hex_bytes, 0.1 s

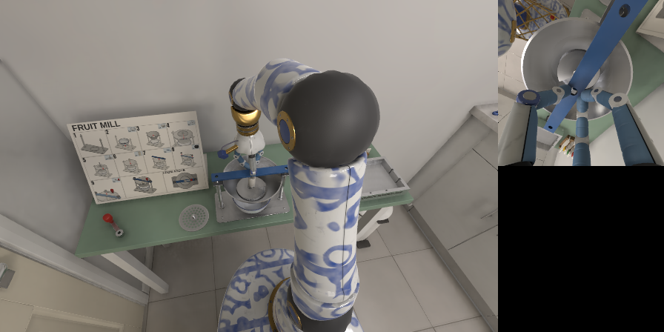R 8 538 447, 7 100 -5, -15 6 99, 10, tips 0 -26 145, 8 4 142, -2 4 144. Base. Head -11 50. Camera 1549, 0 77 64, 100 0 0

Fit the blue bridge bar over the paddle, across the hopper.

801806833800800800E82800800800800800800800800800800800800800800
